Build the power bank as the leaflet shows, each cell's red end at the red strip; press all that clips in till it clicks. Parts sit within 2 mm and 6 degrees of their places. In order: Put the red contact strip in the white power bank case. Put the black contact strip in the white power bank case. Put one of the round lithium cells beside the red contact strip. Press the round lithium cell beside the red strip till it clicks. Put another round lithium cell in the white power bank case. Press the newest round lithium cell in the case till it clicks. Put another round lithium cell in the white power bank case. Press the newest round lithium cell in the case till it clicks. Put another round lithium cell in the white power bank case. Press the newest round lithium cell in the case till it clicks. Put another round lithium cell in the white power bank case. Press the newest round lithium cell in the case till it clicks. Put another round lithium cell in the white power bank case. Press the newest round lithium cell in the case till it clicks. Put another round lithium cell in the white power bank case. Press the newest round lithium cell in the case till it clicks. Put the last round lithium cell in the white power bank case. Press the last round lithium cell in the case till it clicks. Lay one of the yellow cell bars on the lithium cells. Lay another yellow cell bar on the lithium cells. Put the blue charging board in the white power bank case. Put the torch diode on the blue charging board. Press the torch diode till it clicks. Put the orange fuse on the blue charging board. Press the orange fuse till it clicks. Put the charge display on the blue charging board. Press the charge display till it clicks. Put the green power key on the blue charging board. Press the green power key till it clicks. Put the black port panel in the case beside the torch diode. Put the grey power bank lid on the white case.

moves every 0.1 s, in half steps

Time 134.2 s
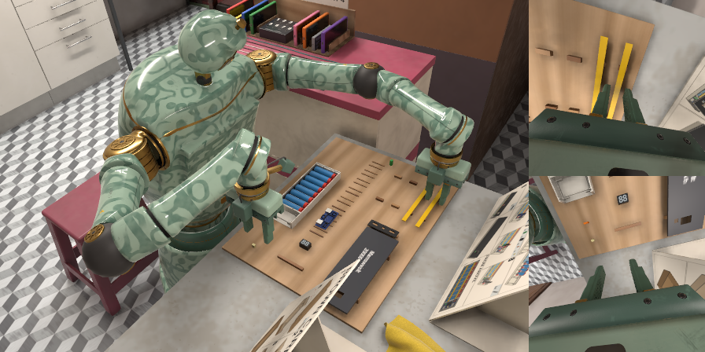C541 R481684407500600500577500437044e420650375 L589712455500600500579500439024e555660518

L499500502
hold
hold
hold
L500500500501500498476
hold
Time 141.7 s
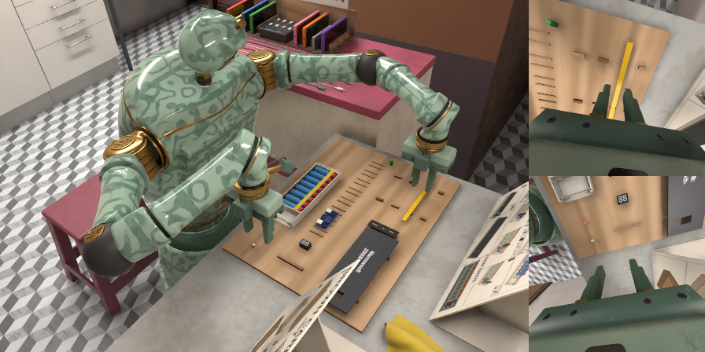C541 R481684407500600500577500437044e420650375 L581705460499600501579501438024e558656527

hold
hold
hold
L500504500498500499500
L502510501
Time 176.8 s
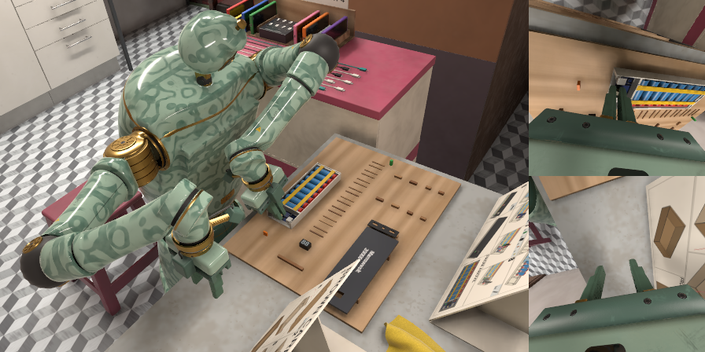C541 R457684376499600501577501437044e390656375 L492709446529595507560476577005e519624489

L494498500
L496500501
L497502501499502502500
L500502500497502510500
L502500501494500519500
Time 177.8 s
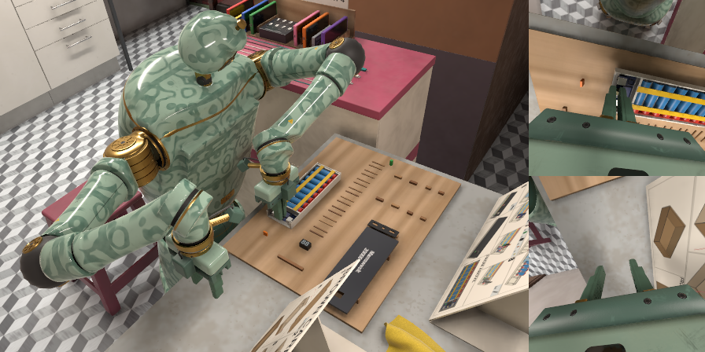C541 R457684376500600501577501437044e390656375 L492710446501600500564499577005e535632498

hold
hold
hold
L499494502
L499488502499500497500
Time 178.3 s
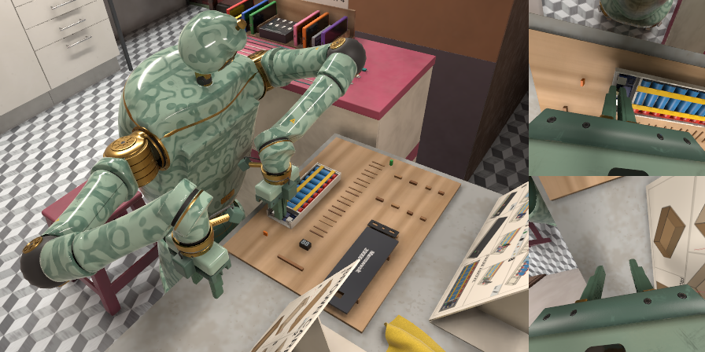C541 R457684376499600501577501437044e390656375 L492709446500600500564500577005e536632498

L499488502504500482500
L499494502508500467500
L500496500508498461500
L502496501508498463500
L502496501503500476500
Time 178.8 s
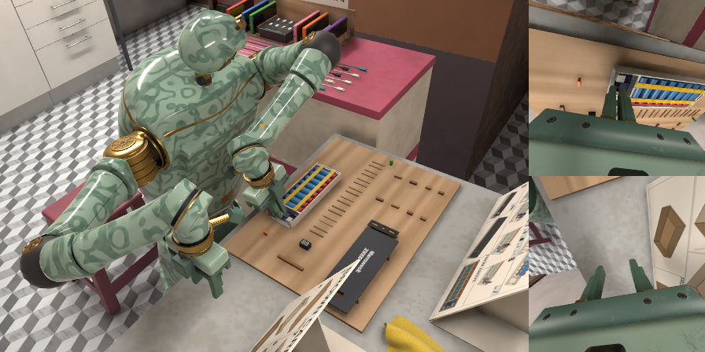C541 R457684376499600501577501437044e390656375 L492707446529596507560477577005e520623491

hold
hold
hold
hold
L499504502
L501510503501500503500
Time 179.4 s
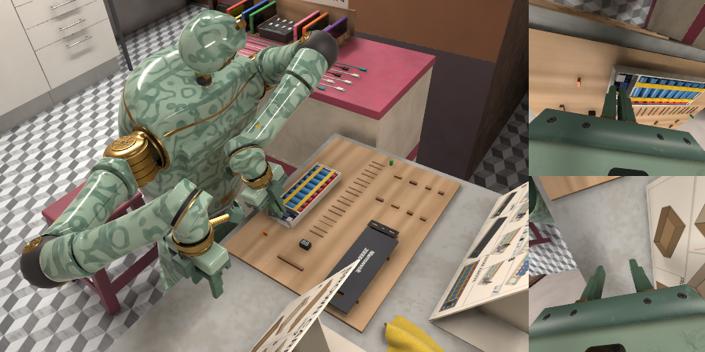C541 R457684376500600501577501437044e390656375 L492708446530595506560476577005e518623490

L501510503
L500506500
L496502501
L494500500
L494498500
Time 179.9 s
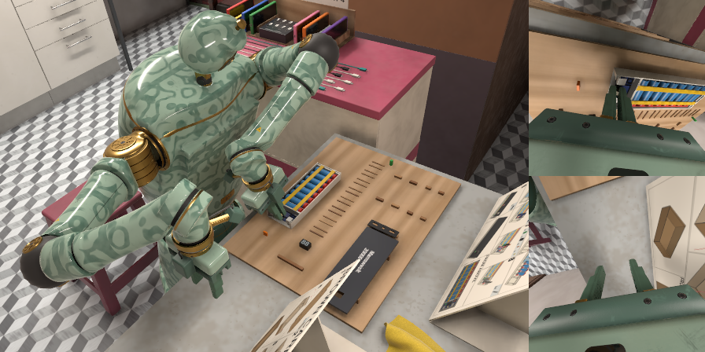C541 R457684376499600501577501437044e390656375 L492709446529595507560476576005e518624489

L496498501
L497500501
L497502501499500502500
L499502502497500510500
L502500501496500520500
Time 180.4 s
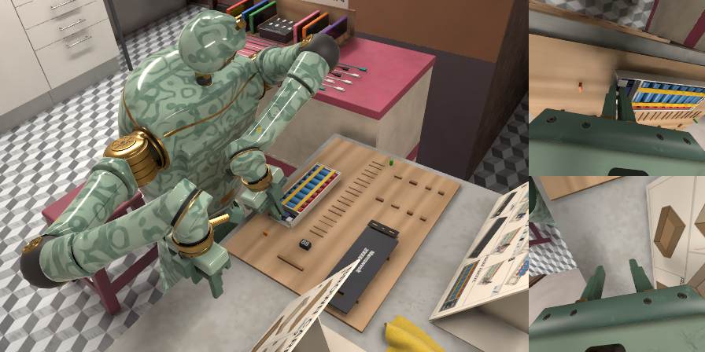C541 R457684376500600501577501437044e390656375 L491710446527596507560477577005e520624490

L504500501494500525500
L502500501493500529500e562532530
L501500503493500527500
L501500503495500523500
L500500500498500514500
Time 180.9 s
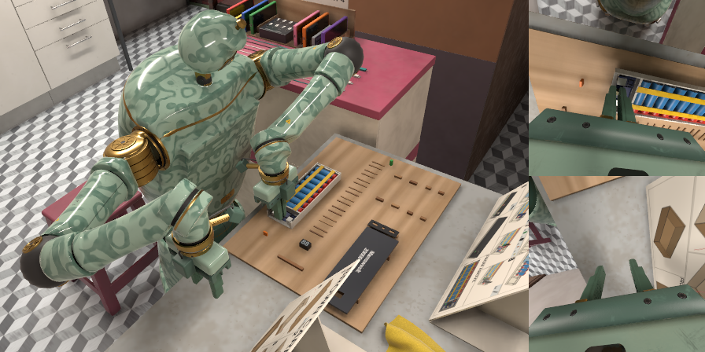C541 R457684376500600501577501437044e390656375 L492710446501600500563499577005e535632498

L500500500
hold
hold
L500494500
L500488500501500498500
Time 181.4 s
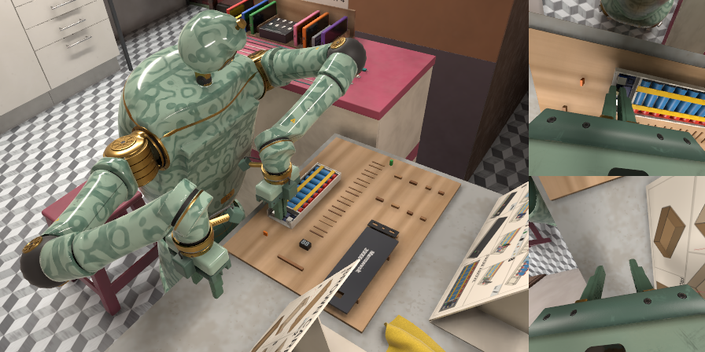C541 R457684376499600501577501437044e390656375 L492709446500600500563500577005e536632498

L499488502504500482500
L499494504507500466500
L499496502508500461500
L502498501508500463500
L501498503505500477500
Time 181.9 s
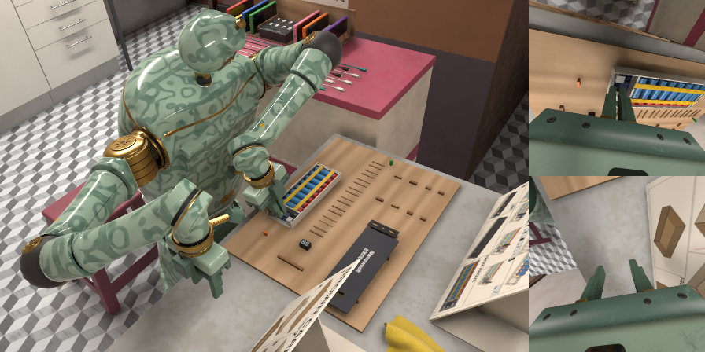C541 R457684376499600501577501437044e390656375 L492708446528596506560477576005e521623491

hold
hold
hold
L500504500
L501510498
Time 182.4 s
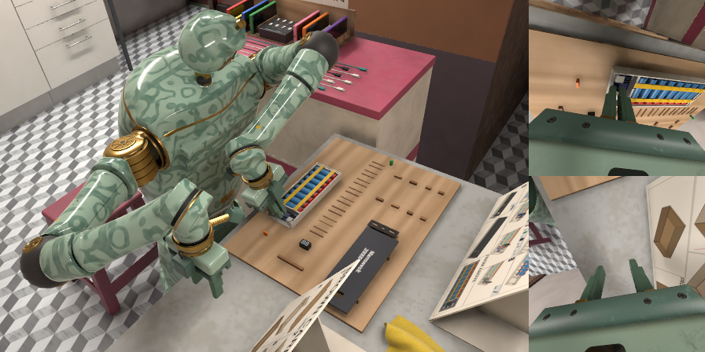C541 R457684376499600501577501437044e390656375 L492708447530595507560476576005e519623490

L501510498
L500506500498500499500
L497502501
L496500501
L494500500
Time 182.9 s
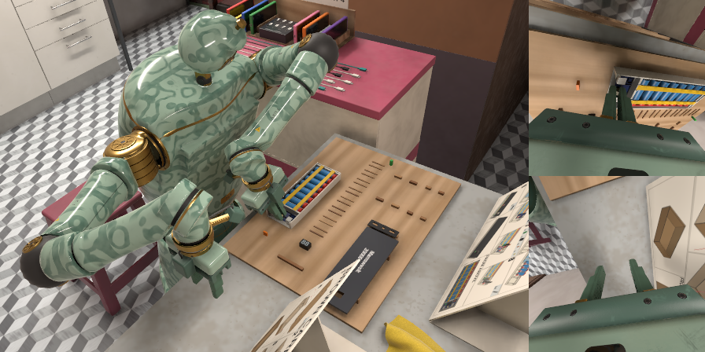C541 R457684376499600501577501437044e390656375 L492710446530595506560476577005e518624489

L492500499
hold
L497502501499500504500
L499502502498500512500
L501502503496500520500
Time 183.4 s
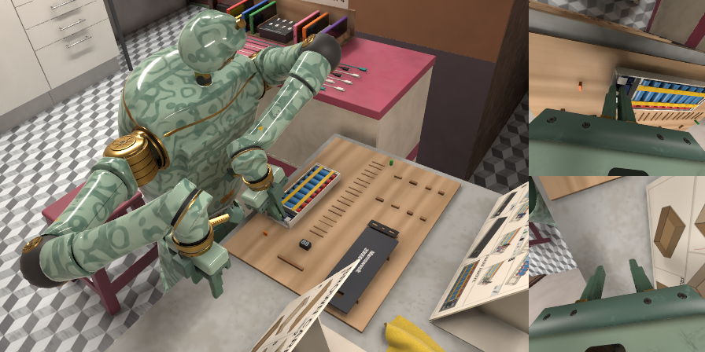C541 R457684376500600501577501437044e390656375 L491710446524597505561481577005e520624490

L504502501493500527500
L504500501493500529500
L501500503493500527500
L501498503495500523500
L502498501498500514500
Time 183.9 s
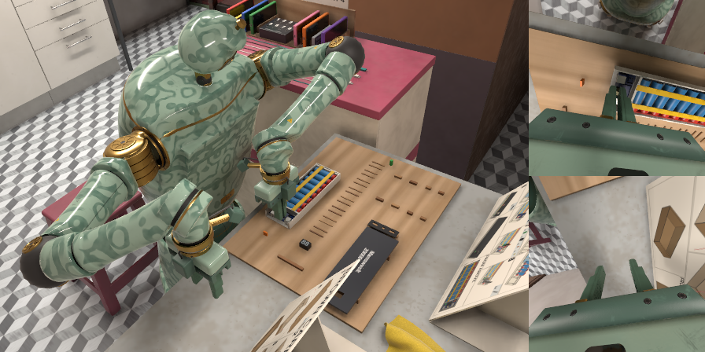C541 R457684376500600501577501437044e390656375 L492710446500600499563501578005e535631498

hold
hold
L499500502
L499498502
L499492502
L497488501501500498500
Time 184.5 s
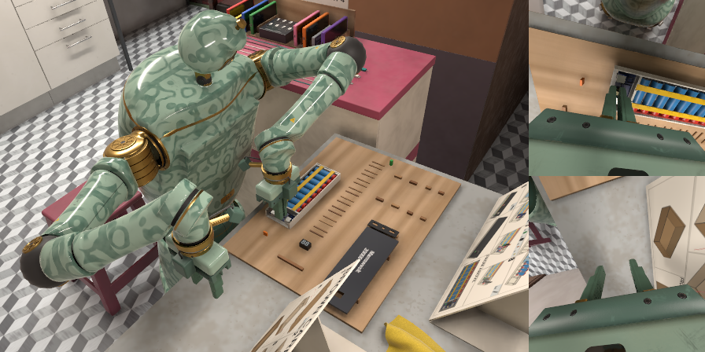C541 R457684376499600501577501437044e390656375 L492709446500600499563501578005e536631499

L497490501505500483500e474482483
L497494501508502467500e440466464
L496496501508502461500
R498500499 L498498499508500463500
L497498501503500476500
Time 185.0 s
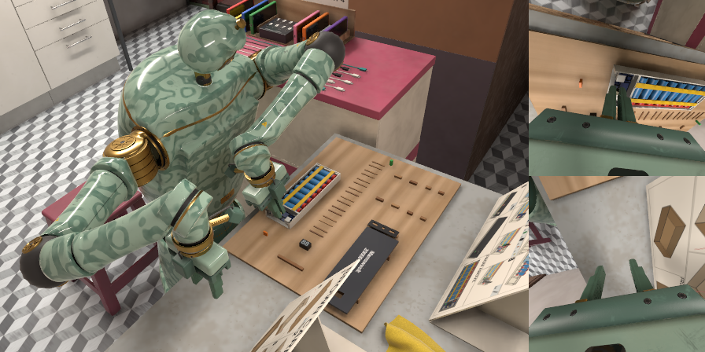C541 R457684376499600501577501437044e390656375 L491708446527596506561478576005e520623491

hold
hold
hold
L500504500501502503500
L502508501
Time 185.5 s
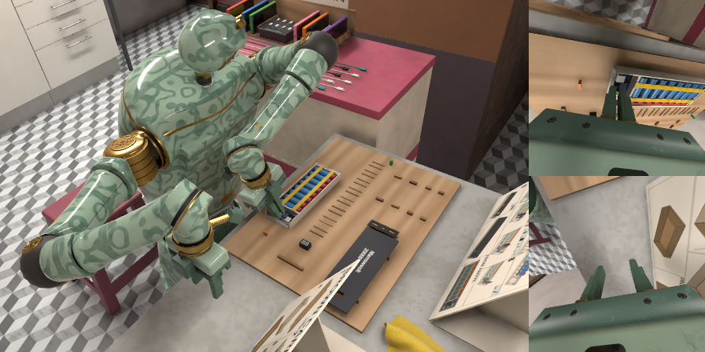C541 R457684376499600501577501437044e390656375 L491708446530595506561476576005e518623490

L502506501
L500504500
L497502501
L496500501
L494500500
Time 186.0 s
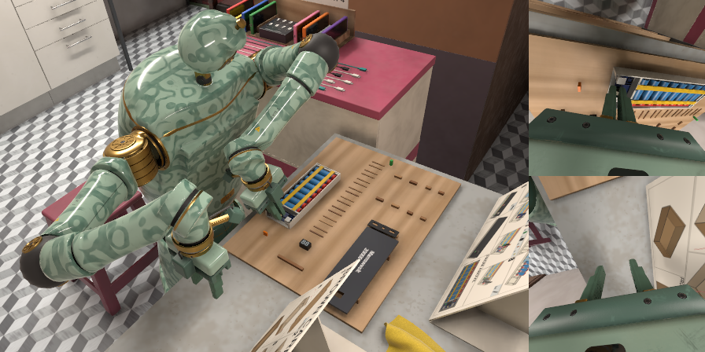C541 R457684376499600501577501437044e390656375 L491709446529595506561476576005e519624489

L494500500
hold
L497500501499500502500
L499500502497500510500
L501500503496500520500
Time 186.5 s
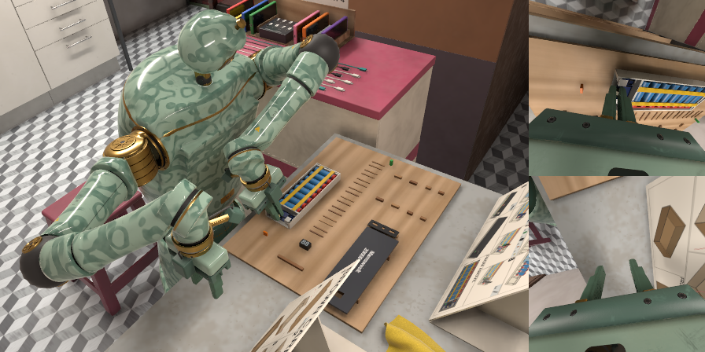C541 R457684376500600501577501437044e390656375 L490710446528596506561478576005e520624490

L502500501495500528500
L502500501495500530500
L502500501493500527500
L501500503495500523500
L501500503498500514500
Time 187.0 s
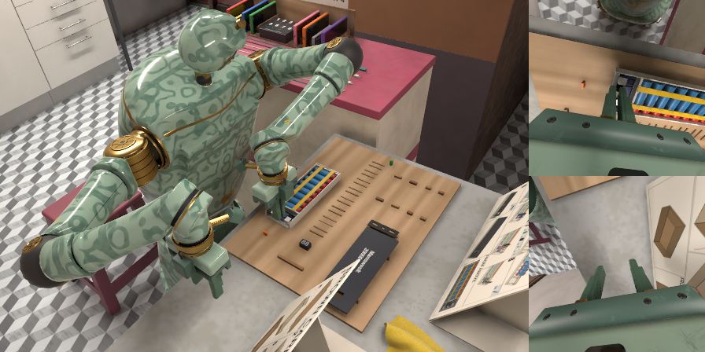C541 R457684376500600501577501437044e390656375 L491710446501600500564499576005e535631498

hold
hold
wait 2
L500504500
L500508500
L500512500
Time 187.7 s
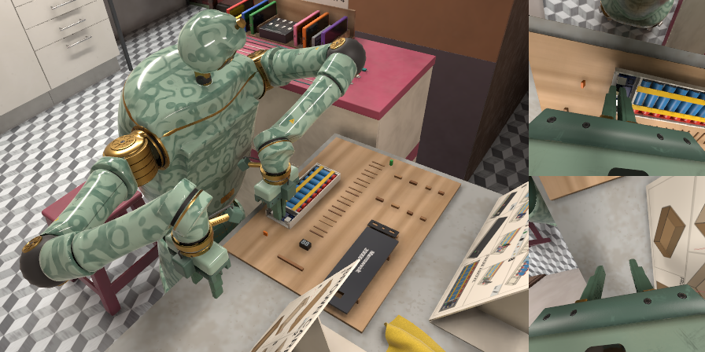C541 R457684376500600501577501437044e390656375 L491710446499600500564501576005e536632498

L500518500
hold
hold
L500508500
L500500500
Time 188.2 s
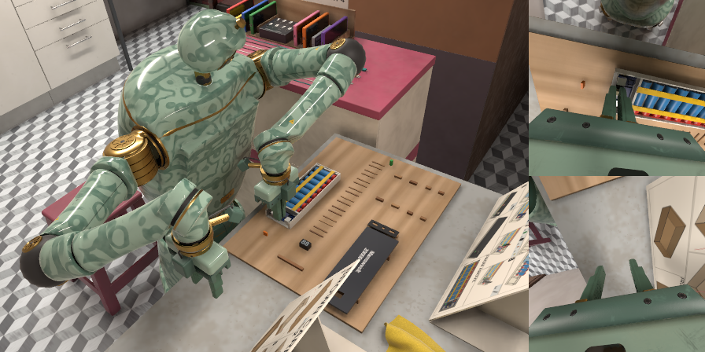C541 R457684376499600501577501437044e390656375 L491710446499600500564501576005e536633498

L500498500
hold
hold
L499492502
L499486502501500498500
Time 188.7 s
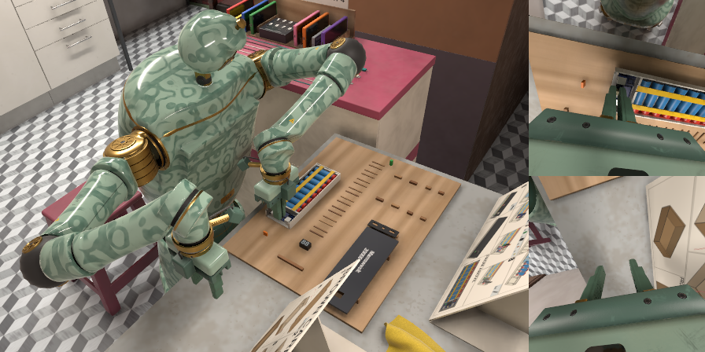C541 R457684376499600501577501437044e390656375 L491709446499600500564501576005e535632498

L500488500504500482500
L500494500507500466500
L500496500508500461500
L502496501508500463500
L501496503503500476500
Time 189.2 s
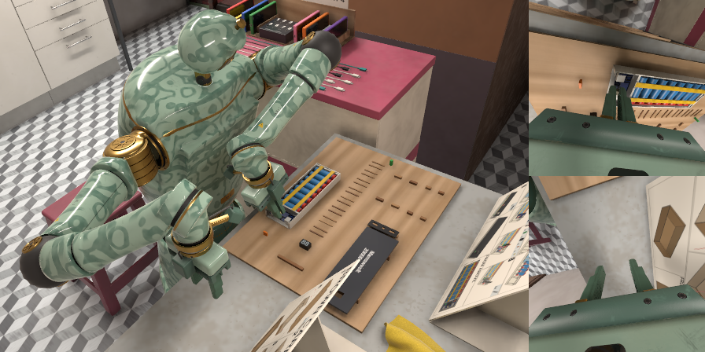C541 R457684376499600501577501437044e390656375 L491708446528596506561477576005e520623491

hold
hold
hold
L499506502499500497500e505508497
L501512503495502494500e499506496
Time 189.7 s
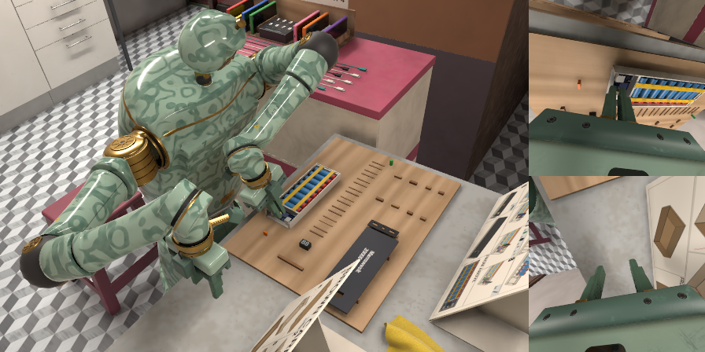C541 R457684376499600501577501437044e390656375 L491708446531595505561476576005e518623490

L502510501e497502497
L500506500e499502497
L497502501e499502497
L496500501e497502497
L494500500
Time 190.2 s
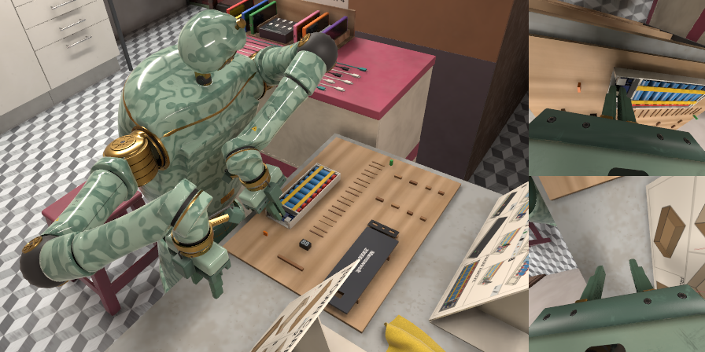C541 R457684376499600501577501437044e390656375 L491710446532595504561476576005e518623489

L494500500
hold
L497500501
L499502502497500510500
L501502503496500520500
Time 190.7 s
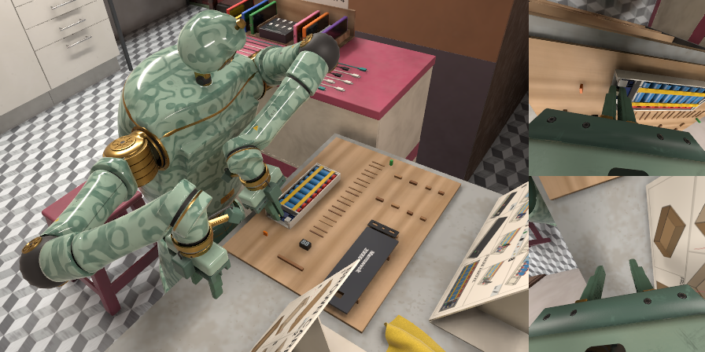C541 R457684375500600501577501437044e390656375 L490710446527596502562481576005e519624490

L504502501493500527500
L504502501493500529500
L504502501495500528500
L502500501497500524500
hold
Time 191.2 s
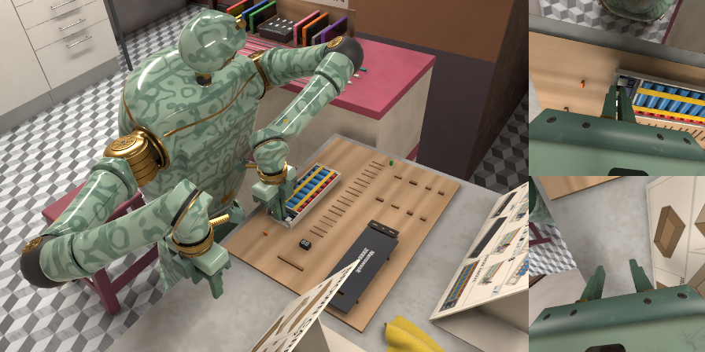C541 R457684376499600501577501437044e390656375 L491710446503600497564500577005e534631497

L499500502499500504500
hold
hold
L497494497
L492490491
